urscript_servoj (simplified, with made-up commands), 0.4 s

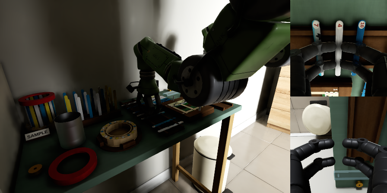R joints 8 -14 52 74 121 147 22, 465 -248 71, 0 0 -100, -2 100 0, 12, tips 18 -14 131, 18 14 130, -18 14 131, -18 -14 130. L joints -9 -10 36 80 50 -134 -121, 455 135 11, 0 0 -100, 100 0 0, 5, tips 18 10 131, 18 -11 131, -18 -11 131, -18 11 131. Torso joints 709. Base. Camera -18 440 280, 81 -50 -33, -54 -84 -4
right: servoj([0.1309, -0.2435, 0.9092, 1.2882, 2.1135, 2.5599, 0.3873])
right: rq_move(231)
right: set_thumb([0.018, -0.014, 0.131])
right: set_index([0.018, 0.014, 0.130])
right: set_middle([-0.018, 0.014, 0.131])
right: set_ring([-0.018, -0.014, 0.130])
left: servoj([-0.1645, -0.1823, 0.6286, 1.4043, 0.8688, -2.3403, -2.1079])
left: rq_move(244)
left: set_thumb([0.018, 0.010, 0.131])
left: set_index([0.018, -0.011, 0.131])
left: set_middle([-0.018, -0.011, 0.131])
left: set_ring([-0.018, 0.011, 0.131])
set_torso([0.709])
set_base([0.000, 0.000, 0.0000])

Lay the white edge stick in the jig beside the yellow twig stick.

right: servoj([0.1312, -0.2447, 0.9103, 1.2890, 2.1130, 2.5605, 0.3866])
right: set_thumb([0.018, -0.014, 0.130])
right: set_index([0.018, 0.013, 0.130])
right: set_middle([-0.018, 0.014, 0.130])
left: servoj([-0.1714, -0.2158, 0.7200, 1.4035, 0.9466, -2.4496, -2.0230])
left: rq_move(255)
left: set_thumb([0.018, 0.008, 0.129])
left: set_index([0.018, -0.006, 0.128])
left: set_middle([-0.018, -0.006, 0.128])
left: set_ring([-0.018, 0.006, 0.128])
set_base([0.000, 0.000, 0.0001])
